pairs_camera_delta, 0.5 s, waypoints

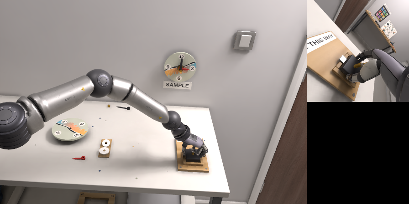R 156 204 1162, -3 81 59, 100 4 -1, 50, tips 13 8 104, 20 71 105, 5 71 105, -8 37 47. Base. Camera 830, 6 -84 -54

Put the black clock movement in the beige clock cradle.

position x=+1 y=+5 z=+5 rotation rx=-2.5 ry=-1.5 rz=+2.0 grip=-15 thumb thumb_x=+2 thumb_y=+23 thumb_z=-4 index index_x=-1 index_y=-13 index_z=-1 middle middle_x=+0 middle_y=-11 middle_z=-2 ring ring_x=+0 ring_y=+0 ring_z=+0 | base forward=+0 left=+0 turn_left=+0.0
